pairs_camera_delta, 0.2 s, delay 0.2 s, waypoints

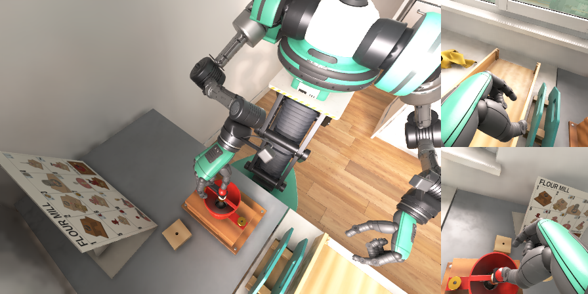R -16 113 566, 5 71 70, -89 35 -30, 25, tips 15 19 125, 15 75 126, 7 43 74, -10 40 66, -21 39 60. L 329 240 527, -74 36 56, 2 -82 57, 24, tips 15 -20 124, 15 -74 125, 6 -43 74, -10 -40 66, -22 -39 60. Base. Camera 775, 5 -57 -82

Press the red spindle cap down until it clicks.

R: position x=+0 y=+4 z=+5 rotation rx=+0.0 ry=+0.1 rz=+0.0 grip=+1 thumb thumb_x=+1 thumb_y=+0 thumb_z=+0 middle middle_x=+0 middle_y=+0 middle_z=-1 ring ring_x=+0 ring_y=+0 ring_z=-1 little little_x=+0 little_y=+1 little_z=-1 | L: position x=+0 y=+0 z=+0 rotation rx=+0.0 ry=+0.4 rz=+0.4 grip=+1 thumb thumb_x=+0 thumb_y=+0 thumb_z=+0 index index_x=+0 index_y=+0 index_z=+0 middle middle_x=+0 middle_y=+0 middle_z=-1 ring ring_x=+0 ring_y=+1 ring_z=+0 little little_x=+0 little_y=+0 little_z=+0 | base forward=+0 left=+0 turn_left=+0.0
